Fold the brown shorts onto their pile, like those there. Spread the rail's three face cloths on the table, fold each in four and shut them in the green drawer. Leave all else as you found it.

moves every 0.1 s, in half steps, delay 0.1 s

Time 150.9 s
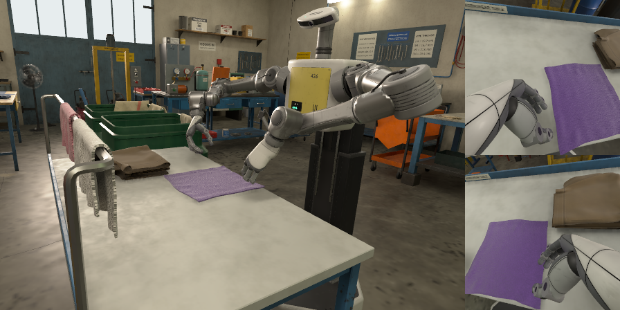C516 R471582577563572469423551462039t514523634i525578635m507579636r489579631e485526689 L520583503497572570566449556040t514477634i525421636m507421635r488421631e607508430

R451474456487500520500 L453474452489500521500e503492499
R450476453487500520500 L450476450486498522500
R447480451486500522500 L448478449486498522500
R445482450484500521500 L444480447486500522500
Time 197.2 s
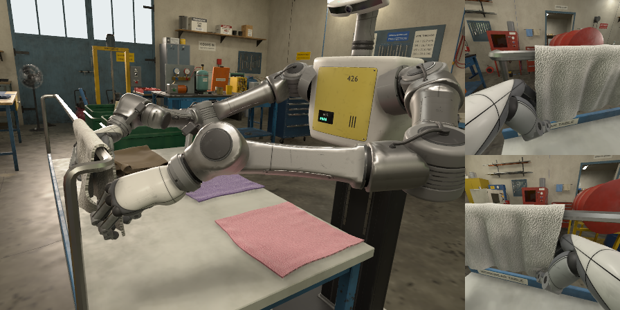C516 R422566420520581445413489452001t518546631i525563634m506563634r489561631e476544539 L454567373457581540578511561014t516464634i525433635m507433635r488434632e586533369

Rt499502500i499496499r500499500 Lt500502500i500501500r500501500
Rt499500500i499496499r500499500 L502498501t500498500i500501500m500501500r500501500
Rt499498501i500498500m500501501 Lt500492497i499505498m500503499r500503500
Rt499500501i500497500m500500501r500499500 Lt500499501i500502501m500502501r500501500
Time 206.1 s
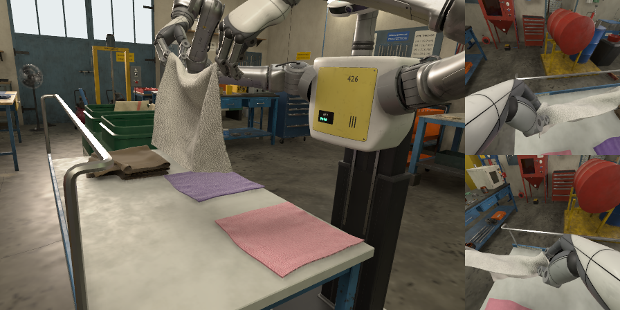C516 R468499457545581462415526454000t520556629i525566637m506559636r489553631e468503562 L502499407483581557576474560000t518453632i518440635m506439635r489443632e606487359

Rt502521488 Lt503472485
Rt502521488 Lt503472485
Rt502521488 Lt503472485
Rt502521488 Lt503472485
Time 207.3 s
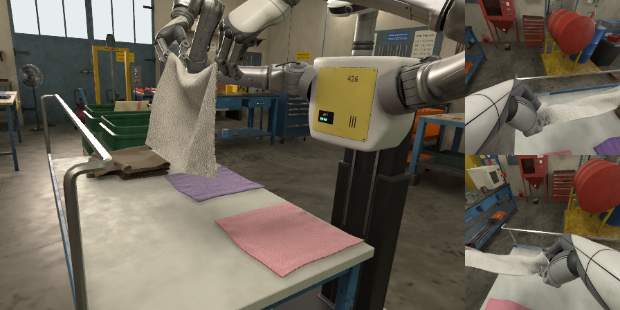C516 R468499457545581462415526454000t520556629i525566637m506559636r489553631e468503562 L501499407483581557576474560000t518453632i518440635m506439635r489443632e606487359

Rt502521488 Lt503472485
Rt502521488 Lt503472485
Rt502521488 Lt503472485
Rt502521488 Lt503472485
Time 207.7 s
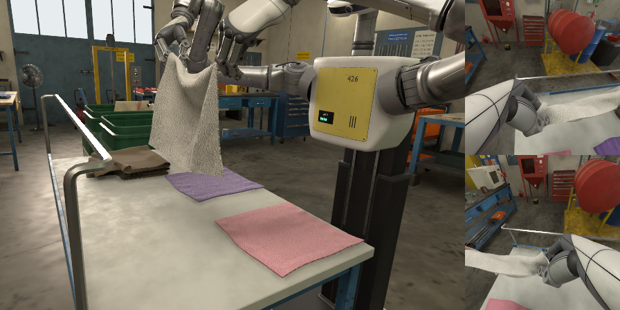C516 R468499457545581462415526454000t520556629i525566637m506559636r489553631e468503562 L501499407483581557576474560000t518453632i518440635m506439635r489443632e606487359

Rt502521488 Lt503472485
Rt502521488 Lt503472485
Rt502521488 Lt503472485
Rt502521488 Lt503472485
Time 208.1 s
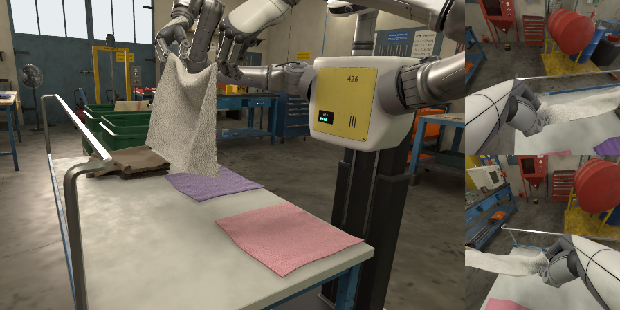C516 R468499457545581462415526454000t520556629i525566637m506559636r489553631e468503562 L501499407483581557576474560000t518453632i518440635m506439635r489443632e606487359

Rt502521488 Lt503472485
Rt502521488 Lt503472485
Rt502521488 Lt503472485
Rt502521488 Lt503472485
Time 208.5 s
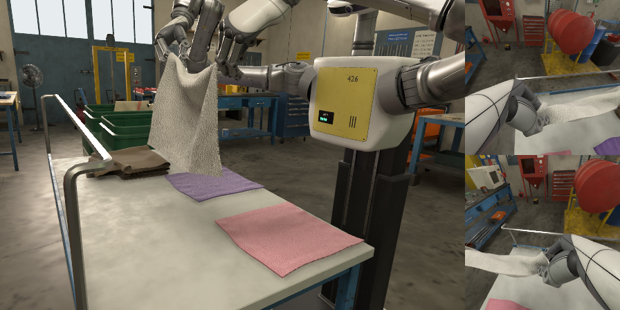C516 R468499457545581462415526454000t520556629i525566637m506559636r489553631e468503562 L501499407483581557576474560000t518453632i518440635m506439635r489443632e606487359

Rt502521488 Lt503472485
Rt502521488 Lt503472485
Rt502521488 Lt503472485
Rt502521488 Lt503472485
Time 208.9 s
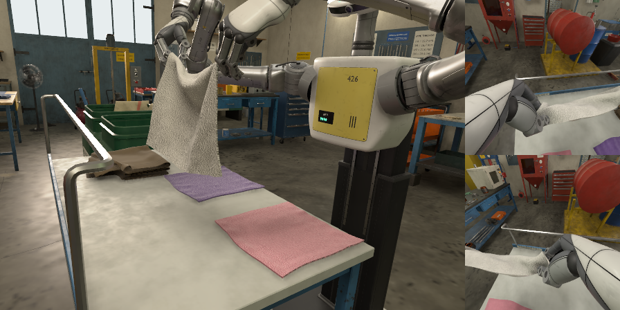C516 R468499457545581462415526454000t520556629i525566637m506559636r489553631e468503562 L501499407483581557576474560000t518453632i518440635m506439635r489443632e606487359

Rt502521488 Lt503472485
Rt502521488 Lt503472485
Rt502521488 Lt503472485
Rt502521488 Lt503472485
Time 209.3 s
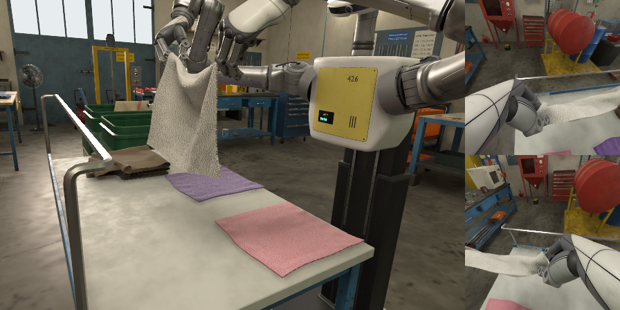C516 R468499457545581462415526454000t520556629i525566637m506559636r489553631e468503562 L501499407483581557576474560000t518453632i518440635m506439635r489443632e606487359

Rt502521488 Lt503472485
Rt502521488 Lt503472485
R501500503t502521488 L502498501t503472485
R496502503t502521488 L499500502499500502500t503472485
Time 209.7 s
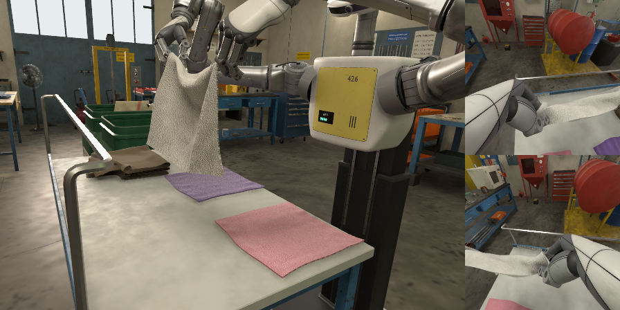C516 R468499457545581462415526454000t520556629i525566637m506559636r489553631e468503562 L501499407483581557576474560000t518453632i518440635m506439635r489443632e606487359

R491504504497500501500t502521488 L494504503t503472485
R488506505496500503500t502521488 L488508505498500504500t503472485
R483508507497500505500t502521488 L481510506497500505500t503472485
R478512506496500507500t502521488 L478512506496500507500t503472485
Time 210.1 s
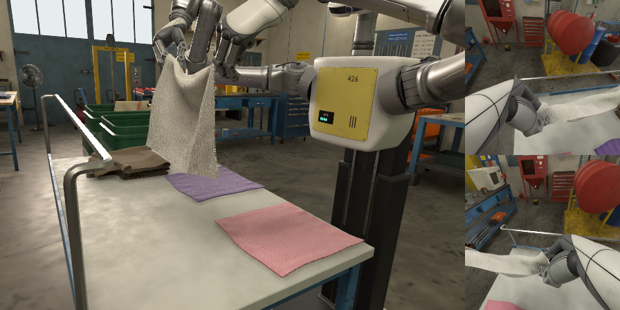C516 R466500457545581461415525454000t520556629i525566637m506559636r489553631e468505563 L500500407482581556576475560000t518453632i518440635m506439635r489443632e604488359

R474516506494500506500t502521488 L474514506496500507500t503472485
R471518507493500508500t502521488 L470518509495500509500t503472485e477510506
R466522509495500509500t502521488 L466522509495500509500t503472485e474512506
R463524510494500511500t502521488 L464522508494500511500t503472485e472524505
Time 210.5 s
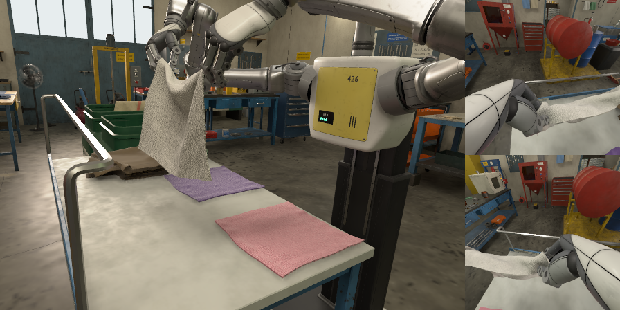C516 R459504458540582459414519453000t520556629i525566637m506559636r489553631e469509567 L493504408478582553577482561000t518453632i518440634m506439635r489443632e600490360

R459526509493500510500t502521488 L459526508494500511500t503472485e467530507
R457528508492500511500t502521488 L457530508493500512500t503472485
R454532509492500511500t502521488 L455532508493500512500t503472485
R452534508492500511500t502521488 L453534507493500512500t503472485
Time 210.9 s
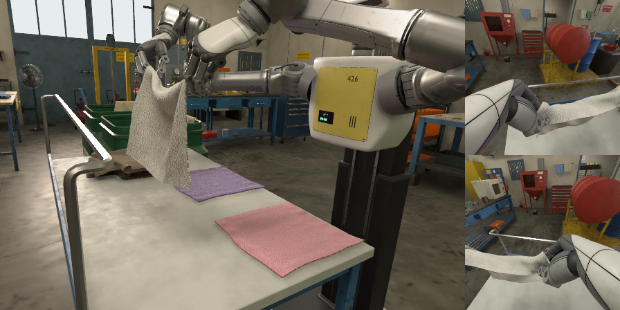C516 R450510460535582455413510452000t520556629i525566637m506559636r489553631e470515571 L483510410472582550579490561000t518453632i518440634m506439635r489443632e593496362

R452534508492502511500t502521488 L453534507493500512500t503472484
R451536506492502511500t502521488 L451536507492500514500t503472484
R451538506492500511500t502521488 L451538506492498514500t503472485
R451540506492500511500t502521488 L452540504493498512500t503472485
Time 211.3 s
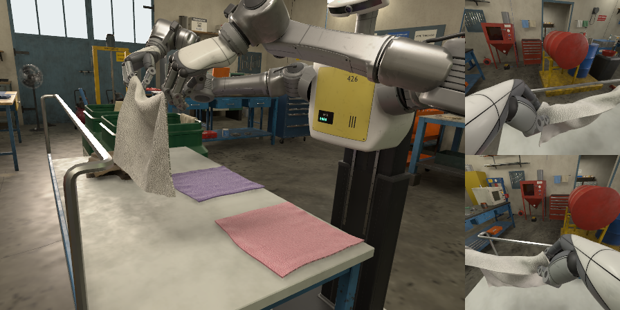C516 R439518461528582450413501451000t520556629i525566637m506558636r489553631e472521574 L472518411466582545579500561000t518453632i518440634m506439635r489443632e586504364

R451540506492500511500t502521488 L452540504493500512500t503472485
R452538504492502511500t502521488 L452538504493500512500t503471484i503520491r500501500
R454538500492502511500t502521488 L453538502493498512500t503471484
R456538501494500511500t502521488 L456540501493498512500t503471484
